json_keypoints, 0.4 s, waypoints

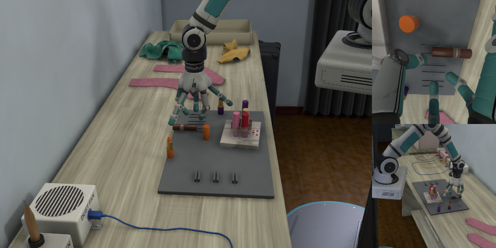R 520 244 847, 0 0 -100, 87 -50 0, 45, tips 0 -31 147, 113 -37 129, 18 25 147, -18 25 146, -113 -37 129. Camera 0 1263 1435, 42 -77 -48, -89 -46 -3
{"arm": {"points": [520.3, 244.3, 967.3, 492.2, 260.3, 847.3, 548.5, 227.9, 847.3], "thumb": [0.0, -30.6, 146.6], "index": [112.9, -36.7, 128.8], "middle": [18.0, 24.6, 146.7], "ring": [-17.8, 24.6, 146.2], "little": [-112.5, -36.7, 129.4]}}

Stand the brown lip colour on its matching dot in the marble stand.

{"arm": {"points": [520.2, 248.4, 971.3, 497.5, 268.7, 851.9, 537.6, 230.1, 850.7], "thumb": [0.0, -25.6, 146.6], "middle": [15.0, 20.6, 146.8], "ring": [-15.8, 21.6, 146.2], "little": [-112.4, -36.7, 129.5]}}
